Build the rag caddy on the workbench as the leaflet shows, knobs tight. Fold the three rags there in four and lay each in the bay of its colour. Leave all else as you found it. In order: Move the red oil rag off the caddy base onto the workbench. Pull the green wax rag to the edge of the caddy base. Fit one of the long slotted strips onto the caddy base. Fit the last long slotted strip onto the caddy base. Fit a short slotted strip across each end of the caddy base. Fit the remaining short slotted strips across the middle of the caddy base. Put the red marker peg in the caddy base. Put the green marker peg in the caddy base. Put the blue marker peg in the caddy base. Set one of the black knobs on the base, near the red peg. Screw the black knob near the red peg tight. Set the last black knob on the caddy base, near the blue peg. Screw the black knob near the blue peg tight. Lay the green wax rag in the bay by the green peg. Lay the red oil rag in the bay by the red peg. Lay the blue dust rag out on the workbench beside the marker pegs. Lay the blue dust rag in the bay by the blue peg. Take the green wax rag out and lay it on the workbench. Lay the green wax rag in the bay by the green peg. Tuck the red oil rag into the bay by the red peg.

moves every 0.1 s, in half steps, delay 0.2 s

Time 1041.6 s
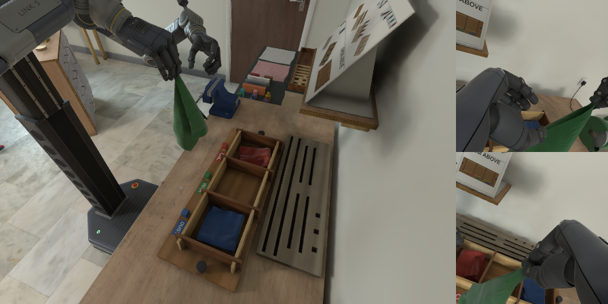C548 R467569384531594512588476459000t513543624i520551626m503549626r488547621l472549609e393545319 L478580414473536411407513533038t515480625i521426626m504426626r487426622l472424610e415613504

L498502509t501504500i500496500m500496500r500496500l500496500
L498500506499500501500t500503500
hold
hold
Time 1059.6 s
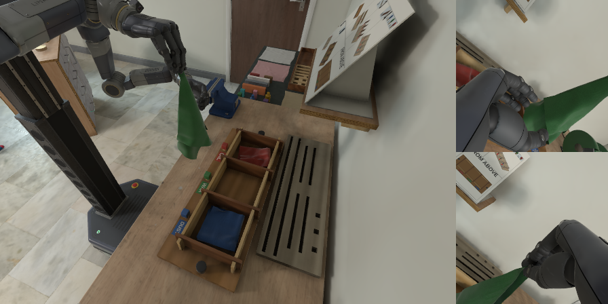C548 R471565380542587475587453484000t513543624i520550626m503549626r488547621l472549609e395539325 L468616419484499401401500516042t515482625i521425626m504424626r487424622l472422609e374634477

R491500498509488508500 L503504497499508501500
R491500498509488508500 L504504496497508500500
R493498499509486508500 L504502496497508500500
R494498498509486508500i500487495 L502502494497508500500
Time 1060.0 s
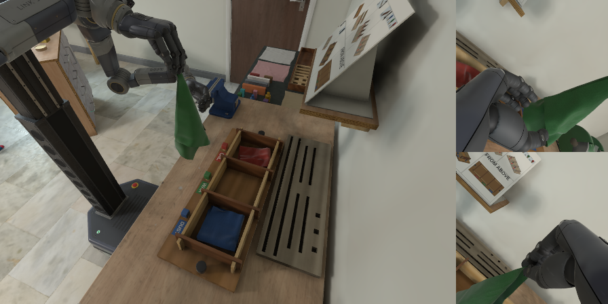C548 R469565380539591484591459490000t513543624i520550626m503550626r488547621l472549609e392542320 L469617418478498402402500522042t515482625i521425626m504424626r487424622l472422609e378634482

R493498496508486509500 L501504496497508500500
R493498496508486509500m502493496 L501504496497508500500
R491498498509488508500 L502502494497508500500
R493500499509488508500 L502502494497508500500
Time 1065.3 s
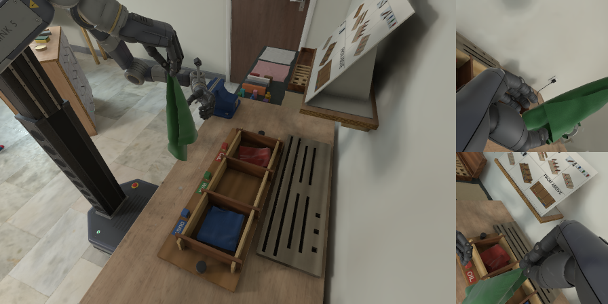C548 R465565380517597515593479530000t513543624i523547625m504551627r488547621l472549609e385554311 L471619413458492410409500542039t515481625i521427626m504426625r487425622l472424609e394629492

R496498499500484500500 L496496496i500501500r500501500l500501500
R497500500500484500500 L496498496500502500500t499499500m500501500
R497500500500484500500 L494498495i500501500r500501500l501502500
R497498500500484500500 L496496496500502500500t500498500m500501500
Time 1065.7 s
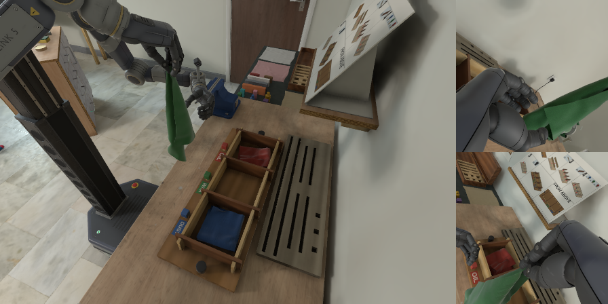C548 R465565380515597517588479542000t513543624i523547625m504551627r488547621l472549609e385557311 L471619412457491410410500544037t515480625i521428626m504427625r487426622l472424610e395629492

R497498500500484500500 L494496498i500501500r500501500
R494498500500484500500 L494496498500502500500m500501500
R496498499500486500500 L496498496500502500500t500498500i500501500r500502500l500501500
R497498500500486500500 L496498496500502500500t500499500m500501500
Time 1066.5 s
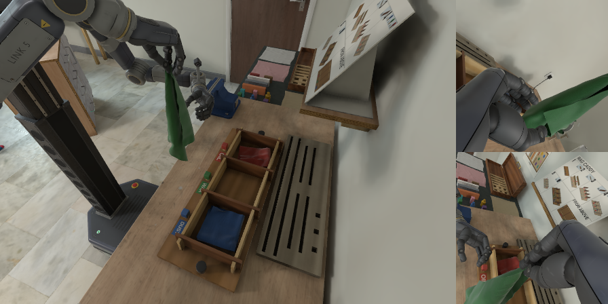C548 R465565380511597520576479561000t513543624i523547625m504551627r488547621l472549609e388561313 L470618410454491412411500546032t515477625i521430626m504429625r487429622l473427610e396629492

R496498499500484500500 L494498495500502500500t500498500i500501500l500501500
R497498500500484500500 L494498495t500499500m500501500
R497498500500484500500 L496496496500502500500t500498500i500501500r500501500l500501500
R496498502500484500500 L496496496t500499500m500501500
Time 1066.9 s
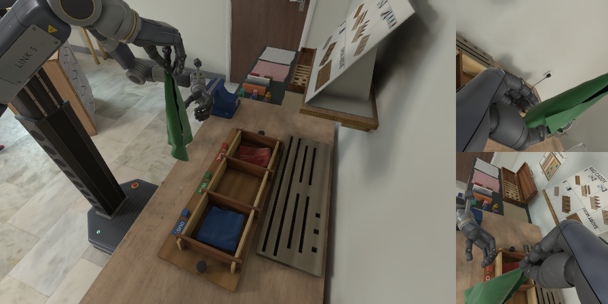C548 R465565379508597521568479570000t513544624i523547624m504551627r488547621l472549609e389562314 L469617409453491412412500547030t515476625i521431626m504430625r488430622l473428610e396628492

R497498500500484500500 L494496498500502500500i500501500m500501500l500501500
R496498499500484500500 L494496498
R496498499500486500500 L496496496500502500500t500499500i500501500m500501500r500501500l500501500
R497498500500486500500 L496498496
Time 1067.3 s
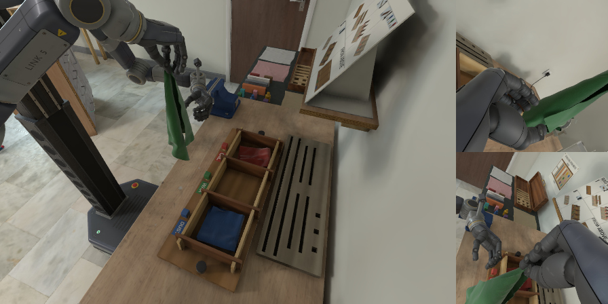C548 R464565379506597522559479578000t512544624i523546624m504551627r488547621l472549609e391562316 L468617408452491413412499548028t515475625i521432626m504431625r488431622l473429610e397628492

R497498500500484500500t505521492 L496498496500502500500m500501500l500501500
R497498500500486500500 L496498496
R497498500500492500500
L496498499
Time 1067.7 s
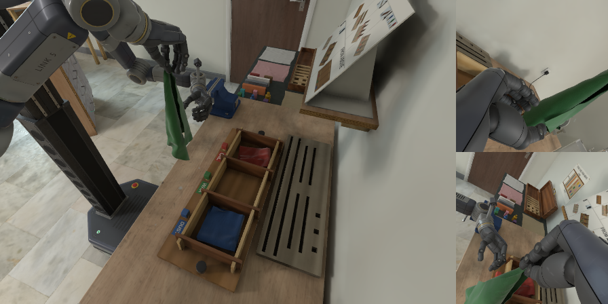C548 R464565379503597523550479584000t512544624i523546624m504552627r488547621l472549609e393562318 L468617407451491413413499550027t516474625i521432626m504432625r488432622l472430610e398628492

hold
hold
hold
R497500500
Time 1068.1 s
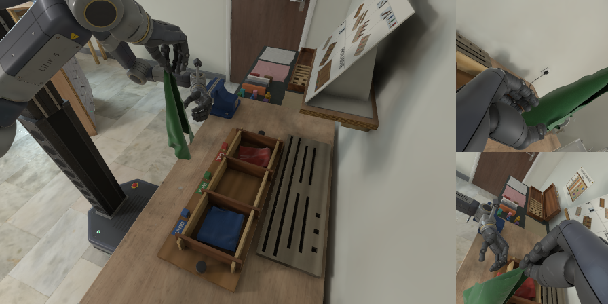C548 R464565379503597523549479585000t512544624i523546624m504552627r488547621l472549609e394562318 L468616407451491413413499550027t516474625i521432626m504432625r488432622l472430610e397628492

hold
hold
hold
hold
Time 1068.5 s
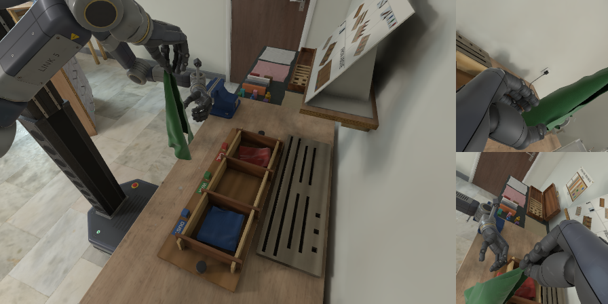C548 R464565379503597523549479585000t512544624i523546624m504552627r488547621l472549609e394562318 L468617407451491413413499550027t516474625i521432626m504432625r488432622l472430610e397628492

hold
hold
hold
hold
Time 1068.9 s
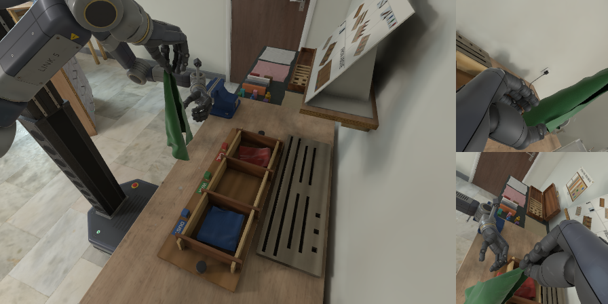C548 R464565379503597523549479585000t512544624i523546624m504552627r488547621l472549609e394562318 L468616407451491413413499550027t516474625i521432626m504432625r488432622l472430610e397628492

hold
hold
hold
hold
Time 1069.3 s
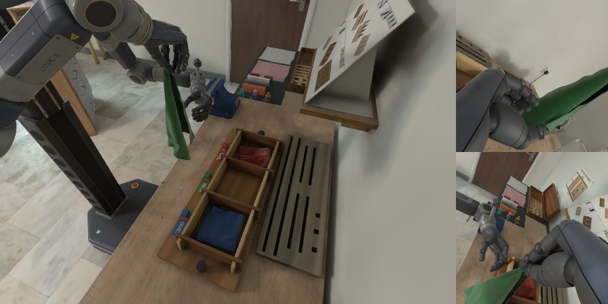C548 R464565379503597523549479585000t512544624i523546624m504552627r488547621l472549609e394562318 L468616407451491413413499550027t516474625i521432626m504432625r488432622l472430610e397628492

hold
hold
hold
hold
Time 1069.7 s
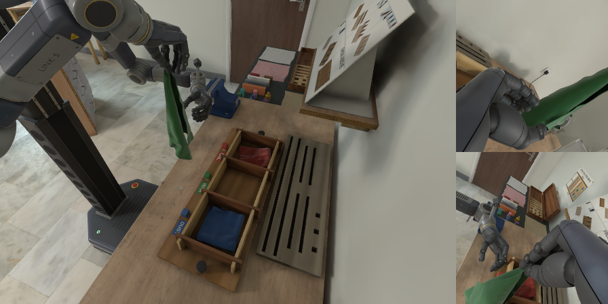C548 R464565379503597523549479585000t512544624i523546624m504552627r488547621l472549609e394562318 L468616407451491413413499550027t516474625i521432626m504432625r488432622l472430610e397628492

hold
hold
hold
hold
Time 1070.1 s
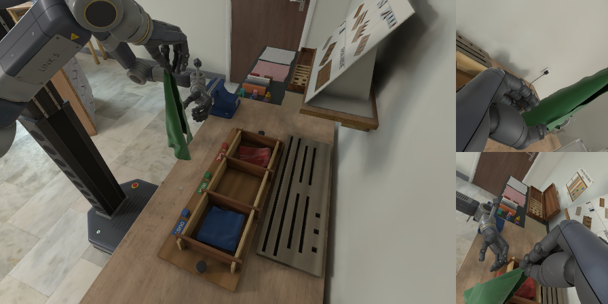C548 R464565379503597523549479585000t512544624i523546624m504552627r488547621l472549609e394562318 L468616407451491413413499550027t516474625i521432626m504432625r488432622l472430610e397628492

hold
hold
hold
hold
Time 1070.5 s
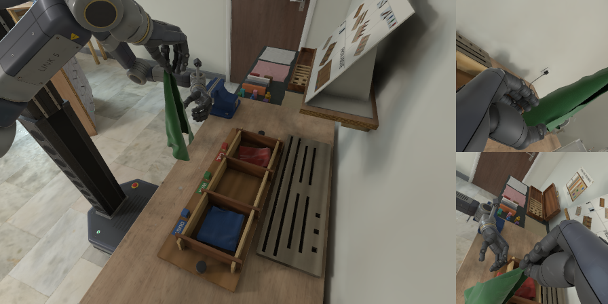C548 R464565379503597523549479585000t512544624i523546624m504552627r488547621l472549609e394562318 L468616407451491413413499550027t516474625i521432626m504432625r488432622l472430610e397628492

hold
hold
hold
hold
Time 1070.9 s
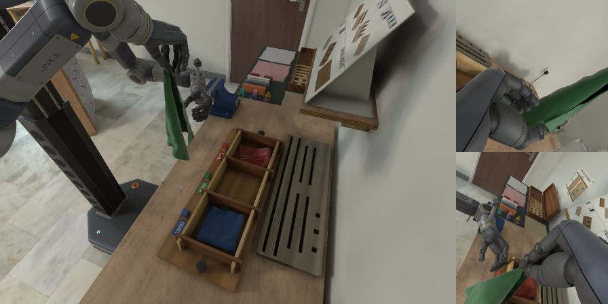C548 R464565379503597523549479585000t512544624i523546624m504552627r488547621l472549609e394562318 L468616407451491413413499550027t516474625i521432626m504432625r488432622l472430610e397628492

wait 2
L496498499
L493498496501500499500
L490500494
L488500492i500501500r500501500
L488498492
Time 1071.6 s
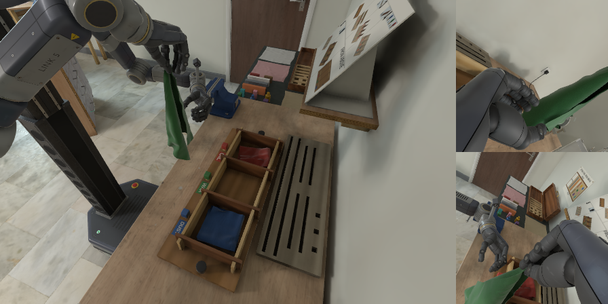C548 R464565379503597523549479585000t512544624i523546624m504552627r488547621l472549609e394562318 L467617406451492413413500550027t516474625i521432626m504432625r488432622l472430610e397628492

L488498492501500499500
L490500491
L490502491t499499500m500501500l500501499
L487500491
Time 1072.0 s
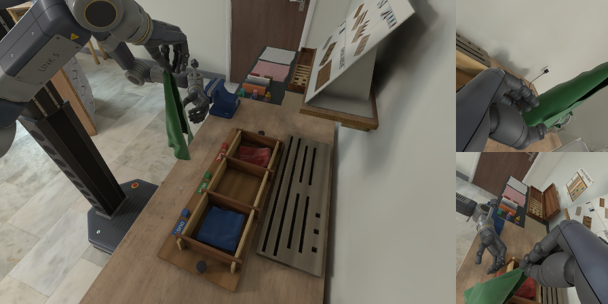C548 R464565379503597523549479585000t512544624i523546624m504552627r488547621l472549609e394562318 L465617404451493413413500550026t516474625i521433626m504432625r488433622l472430610e396628491

L487498491501500499500
L488500492
L490500494501500499500
L488500492
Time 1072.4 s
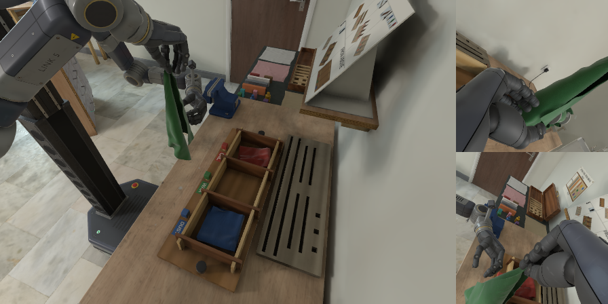C548 R464565379503597523549479585000t512544624i523546624m504552627r488547621l472549609e394562318 L463617402451493413413500550025t515473625i521433626m504433625r488433622l472431609e394629490

L488500492
L488500492
L490500491501500499500
L490500491
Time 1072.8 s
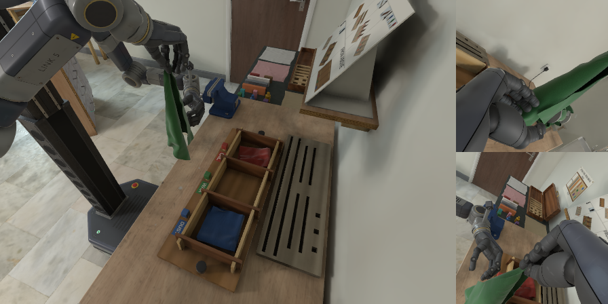C548 R464565379503597523549479585000t512544624i523546624m504552627r488547621l472549609e394562318 L461617400451494413413500550025t515473625i521433626m504433625r488433622l472431609e392630489

L488498489
L490498491
L490500491e504498504
L490500491
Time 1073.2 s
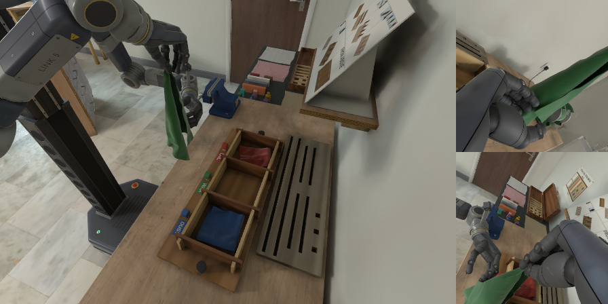C548 R464565379503597523549479585000t512544624i523546624m504552627r488547621l472549609e394562318 L459617398450495413413500550025t515473625i521433626m504433625r488433622l472431609e391631488

L488498492
L487498494
L487498494
L487496494
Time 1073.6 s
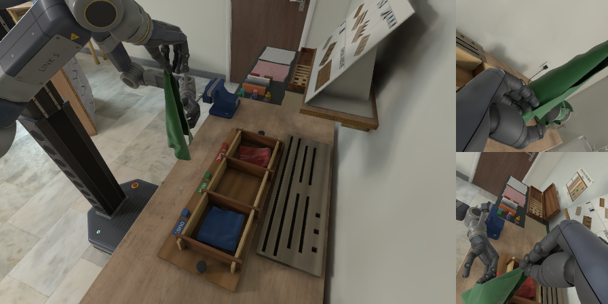C548 R464565379503597523549479585000t512544624i523546624m504552627r488547621l472549609e394562318 L457617396450495413413500550025t515473625i521433626m504433625r488433622l472431609e390631488

L487496494
L488496495
L490494494
L490496494
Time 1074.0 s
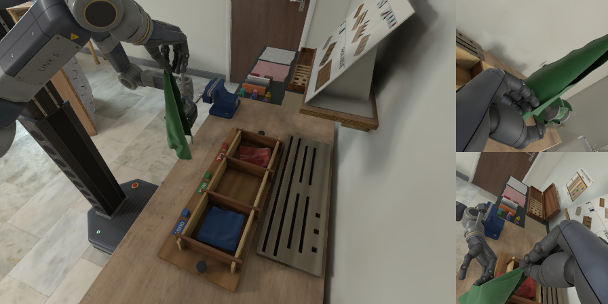C548 R464565379503597523549479585000t512544624i523546624m504552627r488547621l472549609e394562318 L455617394451495413413500550025t515473625i521433626m504433625r488433622l472431609e388631487

L490498496
L494498500
hold
hold
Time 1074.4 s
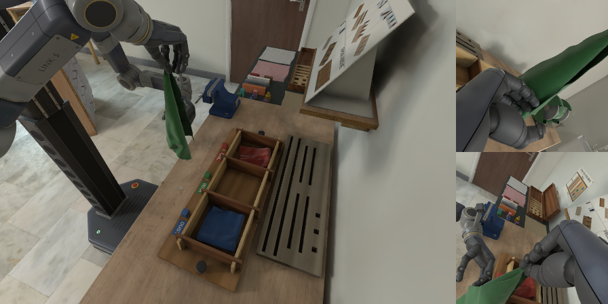C548 R464565379503597523549479585000t512544624i523546624m504552627r488547621l472549609e394562318 L454616394450495413413500550025t515473625i521433626m504433625r488433622l472431609e387632486

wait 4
L499498501503498500500
L499498501504494498500
L497500500508492497500
L499500499510490495500
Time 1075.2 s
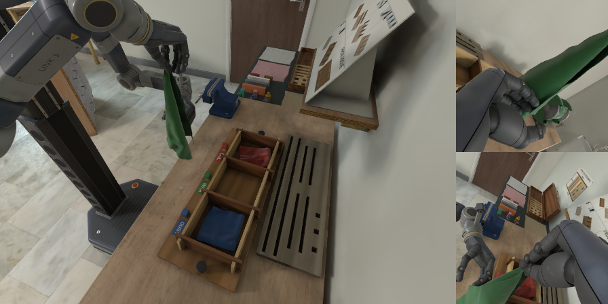C548 R464565379503597523549479585000t512544624i523546624m504552627r488547621l472549609e394562318 L454616394451496413413500549025t515473625i521433626m504433625r488433622l472431609e387632486

L499498499508488497500
L500498500508488497500
L500500500510488495500
L499500499510488495500
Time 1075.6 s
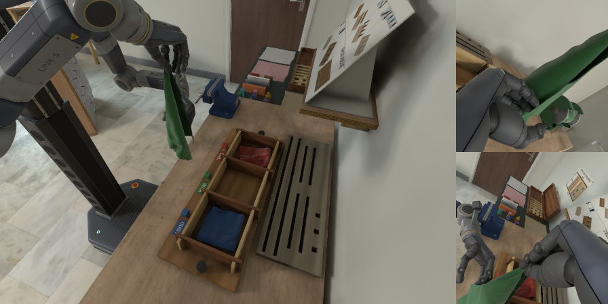C548 R464565379503597523549479585000t512544624i523546624m504552627r488547621l472549609e394562318 L455617393459503409409499541025t515473625i521433626m504433625r488433622l472431609e383633484

L499498499510488495500
L497498500510488495500
L497498500510488498500
L497498500510488498500
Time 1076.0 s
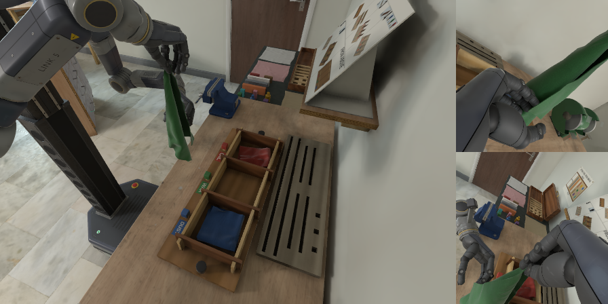C548 R464565379503597523549479585000t512544624i523546624m504552627r488547621l472549609e394562318 L456617393467511406405500533025t515473625i521433626m504433625r488433622l472431609e378634480

L496498499511488497500
L496498499511488497500
L496498499510490498500
L497498500510490498500
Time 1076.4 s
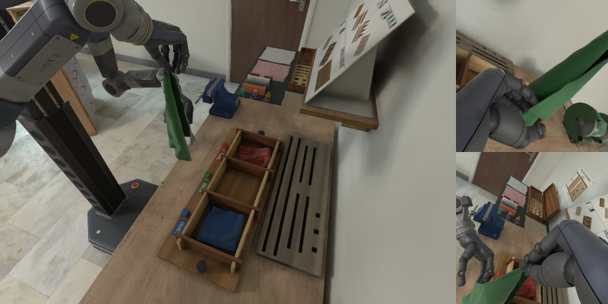C548 R464565379503597523549479585000t512544624i523547624m504552627r488547621l472549609e394562318 L456617392477519405403499523025t515473625i521433626m504433625r488433622l472431609e373635474

L497498500510488498500
L496498502511488497500e478498464
L494500500511488497500
L496498499510490498500
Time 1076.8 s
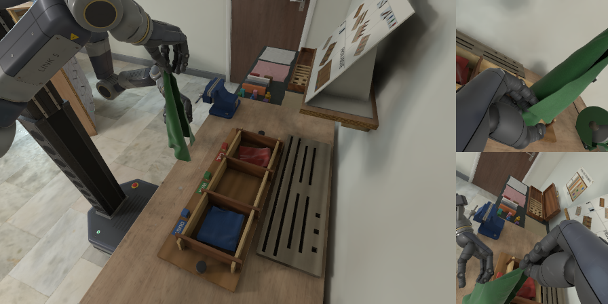C548 R464565379503597523549479585000t512544624i523547624m504552627r488547621l472549609e394562318 L456617392485527405401499515025t515473625i521433626m504433625r488433622l472431609e368634467

L494498500508492500500
L496500502506494500500
hold
hold
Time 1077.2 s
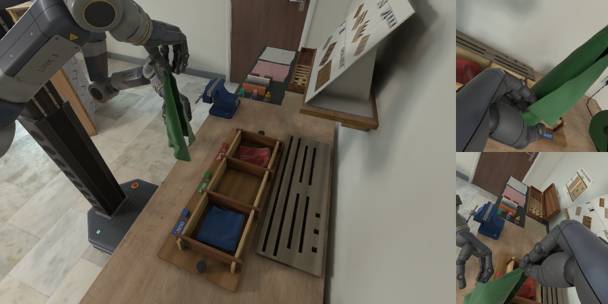C548 R464565379503597523549479585000t512544624i523547624m504552627r488547621l472549609e394562318 L456617392493534406400500508025t515473625i521433626m504433625r488433622l472431609e365634461

hold
hold
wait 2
L497498500
L497496500499500499500t500499500i500501500m500501500r500501500l500501500
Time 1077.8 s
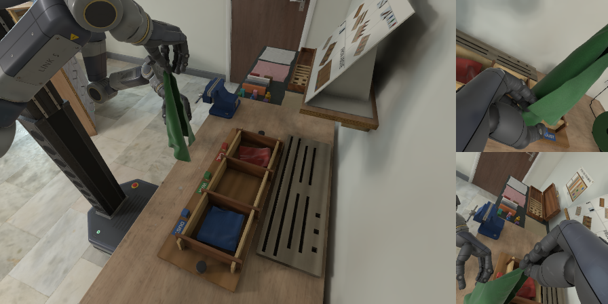C548 R464565379503597523549479585000t512544624i523547624m504552627r488547621l472549609e394562318 L456617392493534406400499507025t515473625i521433626m504433625r488433622l472431609e365634461

L497496500496500499500
L496496496494500500500t500498500r500503500l500503500
L496496496492502500500i500501500m500501500r500501500l500501500
L494498498489504501500m499500500r500502500l500502500
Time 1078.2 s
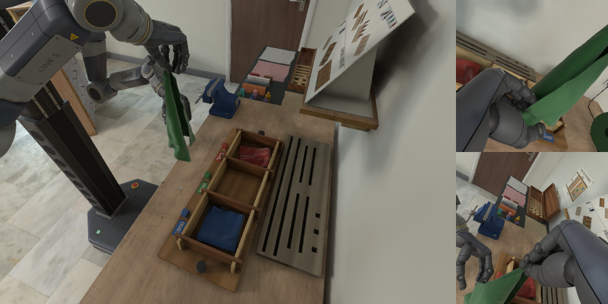C548 R464565379503597523549479585000t512544624i523547624m504552627r488547621l472549609e394562318 L456617391493532405400500507023t515472625i521434626m504434625r488434622l472432609e364634461

L494500500487504502500t500499500i500502500m500502500r500501500
L495502503487504502500t500499500i500501500m499500500r500502500l500502500
L493502505486504501500t500494498i500503499m500501499r500505500l500505500
L493500502486504501500t500498500i500502500m500502500r500501500l500501500
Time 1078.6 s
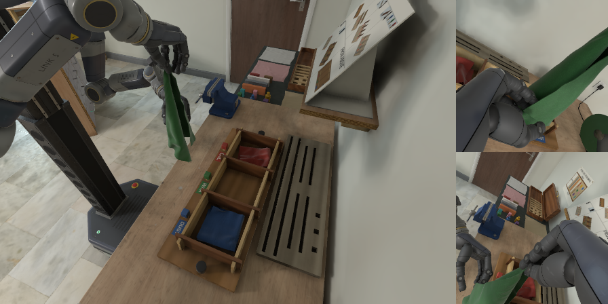C548 R464565379503597523549479585000t512544624i523547624m504552627r488547621l472549609e394562318 L456616390490524403400499510020t515471625i521435626m504435625r488436622l472434609e363633460

L492500500487504502500t500496499i500503499m500501500r500504500l500504500
L493502502487504502500t500500501i501501500m500502500r500499500l500499500
L495502503487504502500t500498499i500501500m500501500r500503500l500503500
L495502503486504501500t501493498i500503499m500502499
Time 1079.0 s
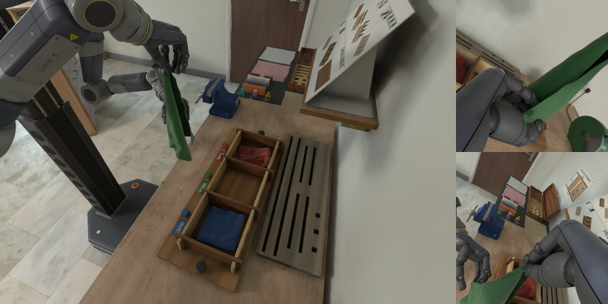C548 R464565379503597523549479585000t512544624i523547624m504552627r488547621l472549609e394562318 L455616390487514402401499513014t515467624i521439625m504437625r488440622l472438609e361633457

L493502502486504501500t500499500i500499500m500499500
L493502502489504501500t500496499i500501500m500501500
L495502503492504500500t500502501i500498501m500499501
L496500504493502502500t500495498i500503499m500502499r500501500l501501500
